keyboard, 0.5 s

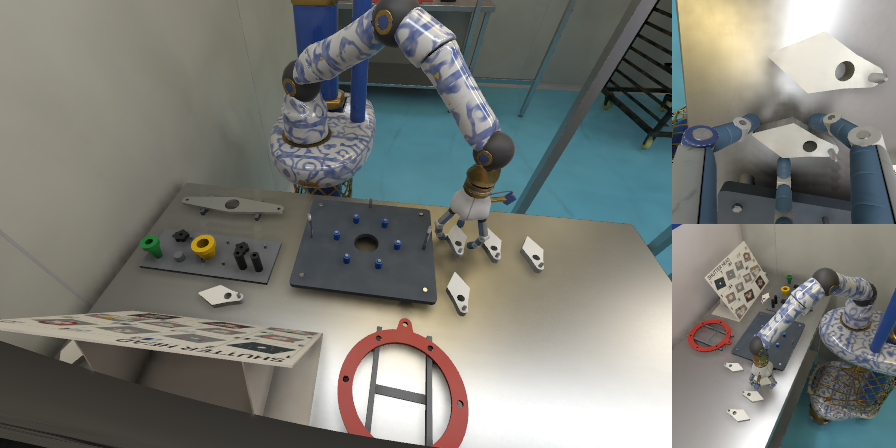R 308 602 522, 0 100 1, -42 1 -91, 63, tips 0 -40 147, 34 20 146, -34 20 147. Base. Camera 620, -1 73 68, 100 1 0

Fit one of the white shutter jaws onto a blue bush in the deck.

> x16 thumb 0 7 0 index -5 -3 0 middle 6 -4 0
